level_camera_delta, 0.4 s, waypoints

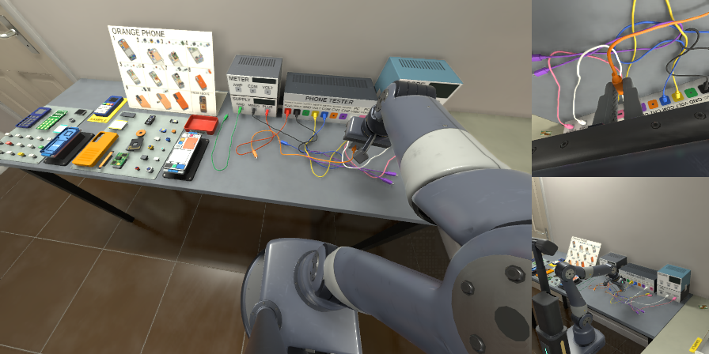R 271 401 371, 11 91 41, -96 -1 28, 10. Base. Camera 1355, 0 84 54, 100 0 0

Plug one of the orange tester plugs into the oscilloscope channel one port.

R590496524500495499490 B500500500
